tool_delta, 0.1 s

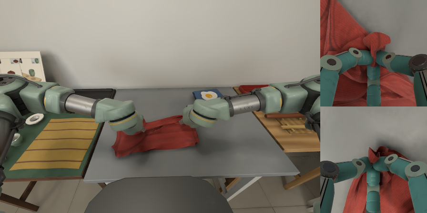R 132 458 431, -2 77 64, 3 64 -77, 2, tips 0 -10 144, 8 3 143, -7 4 143. L -108 452 378, -2 84 55, 1 -55 84, 2, tips 0 10 143, 8 -4 143, -7 -4 143. Base. Camera 487, 0 67 75, 100 0 0

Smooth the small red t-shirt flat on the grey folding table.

R501502493501500500517t500521486i474487479m526486479 L501496487500500500516t500480487i474515478m526515478 B500500500
